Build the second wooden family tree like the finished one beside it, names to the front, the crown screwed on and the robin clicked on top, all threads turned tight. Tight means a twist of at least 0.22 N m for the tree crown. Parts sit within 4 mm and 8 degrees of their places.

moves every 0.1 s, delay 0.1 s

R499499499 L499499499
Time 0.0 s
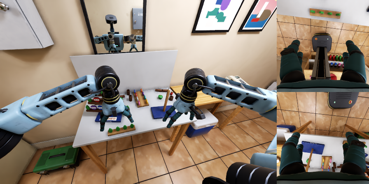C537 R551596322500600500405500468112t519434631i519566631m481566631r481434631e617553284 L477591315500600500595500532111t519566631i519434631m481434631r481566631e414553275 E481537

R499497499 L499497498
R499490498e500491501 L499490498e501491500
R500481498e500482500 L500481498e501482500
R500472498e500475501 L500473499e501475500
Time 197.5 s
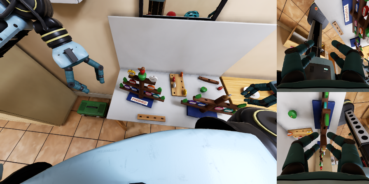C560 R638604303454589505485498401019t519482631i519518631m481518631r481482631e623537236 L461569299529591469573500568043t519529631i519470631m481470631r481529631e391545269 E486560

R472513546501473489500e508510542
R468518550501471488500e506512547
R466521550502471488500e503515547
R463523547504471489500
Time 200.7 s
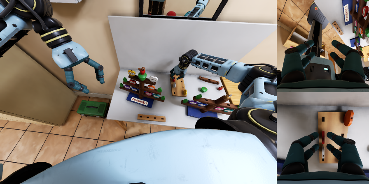C560 R577647370501598517600500493019t519482631i519518631m481518631r481482631e608565296 L461568298529591469573500568043t519529631i519470631m481470631r481529631e391545268 E486560

R499513499
R499516499
R500516498
R500513498
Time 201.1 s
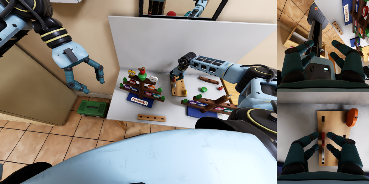C560 R577651370501599517600500493019t519482631i519518631m481518631r481482631e607567297 L461568298529591469573500568043t519529631i519470631m481470631r481529631e391545268 E486560

R500509498
hold
R500501499
hold
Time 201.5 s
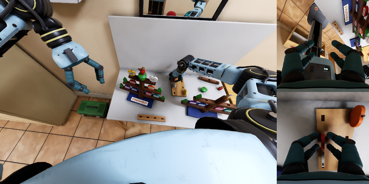C560 R577655370501598517600500493019t519482631i519518631m481518631r481482631e606569298 L461568298529591469573500568043t519529631i519470631m481470631r481529631e391545268 E486560

Rt500506500i500495500m500495500r500505500
hold
Rt500506500i500495500m500495500r500505500
Rt500506500i500495500m500495500r500505500
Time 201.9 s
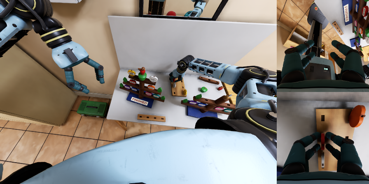C560 R577655370501598517600500493009t519488631i519513631m481514631r481486631e606569298 L461568298529591469573500568043t519529631i519470631m481470631r481529631e391545268 E486560

Rt500506500i500495500m500495500r500505500
Rt500504500i500497500m500495500r500505500
Rt500502499i500498499m500499499r500501499
Rt500511494i500483491m500485492r500515492
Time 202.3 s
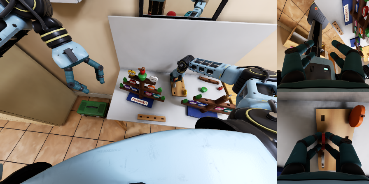C560 R577655370501598517600500493005t519491632i519512632m481511632r481489632e606569298 L461568298529591469573500568043t519529631i519470631m481470631r481529631e391545268 E486560

Rt500521488i500469481m500471482r500529482
Rt500526483i500461472m500463473r500536474
R499497499m500464474
R499494499
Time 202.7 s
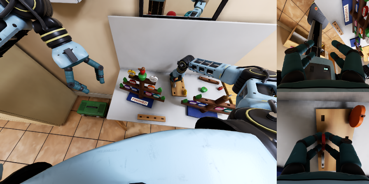C560 R577655370501598517600500493001t519493630i519510631m481509630r481491630e606569297 L461568298529591469573500568043t519529631i519470631m481470631r481529631e391545268 E486560

R499489499
R499483499
R499482499
R500484499
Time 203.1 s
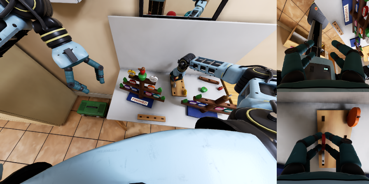C560 R577651370501598517600500493001t519493630i519510631m481509630r481491630e607567297 L461568298529591469573500568043t519529631i519470631m481470631r481529631e391545268 E486560

R500489498
hold
hold
hold
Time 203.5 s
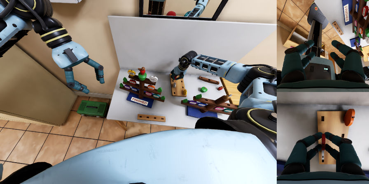C560 R577648370501598517600500493001t519493630i519510631m481509630r481491630e608566296 L461568298529591469573500568043t519529631i519470631m481470631r481529631e391545268 E486560

R502494497500504500500
R506487495500509500500
R511477490500516499500
R516469484500522499500
R520462476500529499500
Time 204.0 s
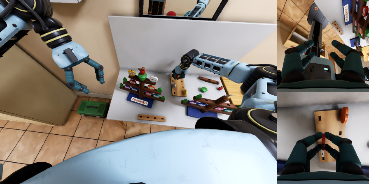C560 R580643368504598517598499479001t519493630i519510631m481509630r481491630e612563293 L461568298529591469573500568043t519529631i519470631m481470631r481529631e391545268 E486560

R522458468499534499500
R522458460499537499500
R521461455498538499500
R521464451498538499500
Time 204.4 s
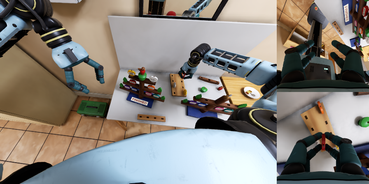C560 R587630359511598515584499446001t519493630i519510631m481509630r481491630e618557286 L461568298529591469573500568043t519529631i519470631m481470631r481529631e391545268 E486560

R522467449498538499500
R522469447498539500500
R522472445498540500500
R518475443498540500500
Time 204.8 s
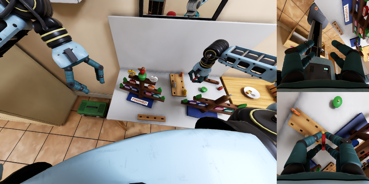C560 R596616338517598506544498410001t519493630i519510631m481509630r481491630e625547268 L461568298529591469573500568043t519529631i519470631m481470631r481529631e391545268 E486560

R514479442498539500500t500524485i500462472e506485455
R509485444498536500500
R505491449498531500500
R502497458498525500500
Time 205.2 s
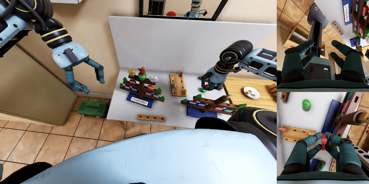C560 R601610318518598497499497400001t519493630i519510631m481509630r481491630e626541251 L461569298529591469573500568043t519529631i519470631m481470631r481529631e391545268 E486560

R501502470499518500500
R500505482499510500500
R500506491
R499504496499501500500
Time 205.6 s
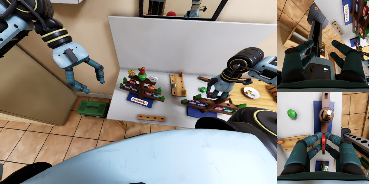C560 R601611309517598493479497402001t519493630i519510631m481509630r481491630e626539246 L461569299529591469573500568043t519529631i519470631m481470631r481529631e391545268 E486560

hold
R499500499
hold
hold
hold
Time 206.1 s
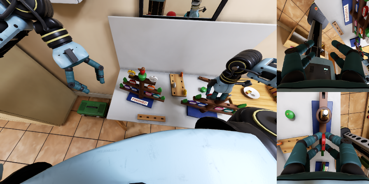C560 R601611308517598492478496402001t519493630i519510631m481509630r481491630e626539246 L461569299529591469573500568043t519529631i519470631m481470631r481529631e391545268 E486560

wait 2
R500501499
R501504498
R501508498
R501510498
R500510499
